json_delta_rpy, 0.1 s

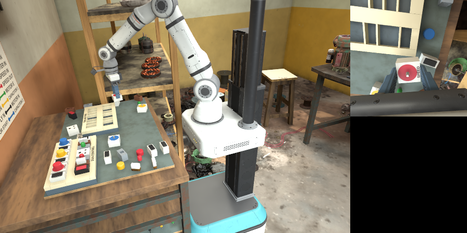R 473 -261 96, -1 0 -100, 18 -98 0, 45. Base. Camera 485 962 566, -23 -85 -47, -95 30 -7

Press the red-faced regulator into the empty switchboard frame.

{"arm": {"position": {"x": 6.7, "y": 5.6, "z": -0.1}, "rotation": {"roll": -0.1, "pitch": 0.0, "yaw": 8.5}, "grip": 0.32}}
